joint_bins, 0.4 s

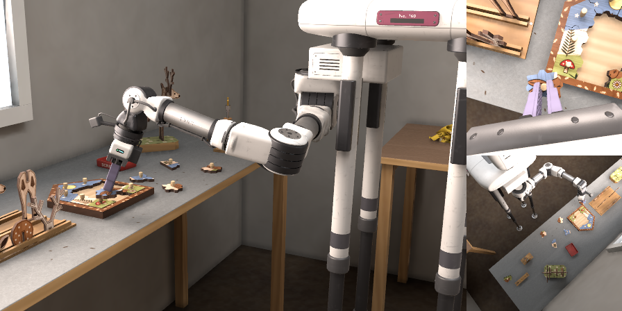R joints -102 83 75 101 103 86 -24, 619 444 940, 33 16 -93, 45 -89 1, 10. Torso joints 607. Base. Camera -262 1587 1385, 42 -87 -25, -90 -43 1

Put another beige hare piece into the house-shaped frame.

134 127 125 120 110 126 188 0 128 128 128 128
